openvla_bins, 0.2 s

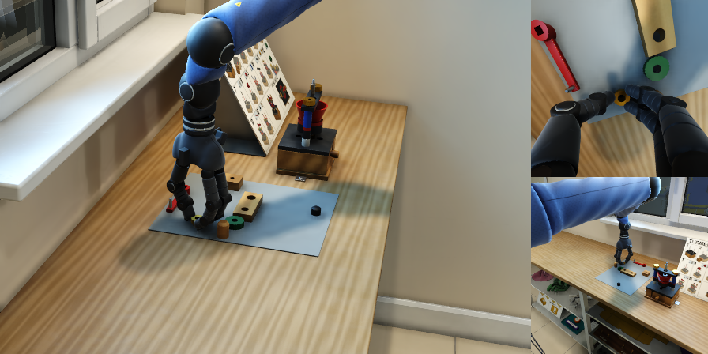R -136 74 1685, -5 91 42, 81 29 -52, 15, tips 0 -19 175, 15 18 178, -15 19 177. Base. Camera 814, 6 -90 -42

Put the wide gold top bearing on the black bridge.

129 120 125 128 128 128 1 128 128 128 128 128 128 128 128 128 128 128 128
